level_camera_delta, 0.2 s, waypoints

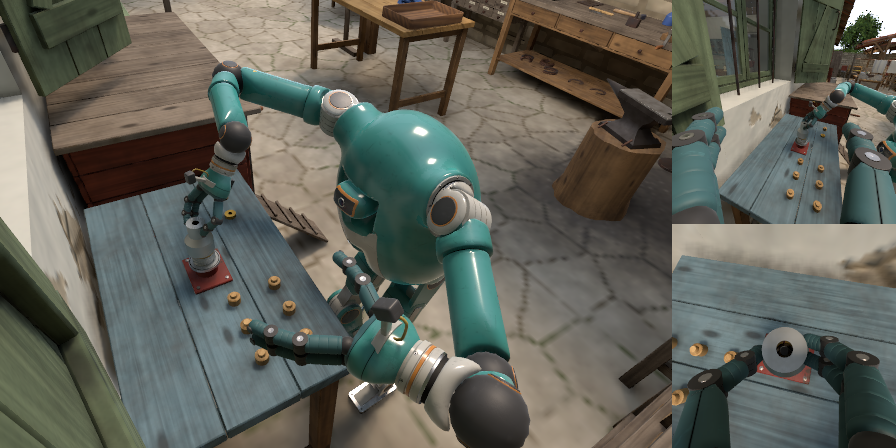R -298 682 711, -40 81 -42, -71 1 70, 38, tips 0 -28 145, 12 28 147, -12 27 146. L -15 400 301, -78 7 62, 62 -2 78, 126, tips 0 75 145, 12 -74 147, -12 -74 147. Base. Camera 852, 4 68 73, 100 -6 0

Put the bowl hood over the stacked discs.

R501515500500500500485t500508497i500493499m500495498 L500500500
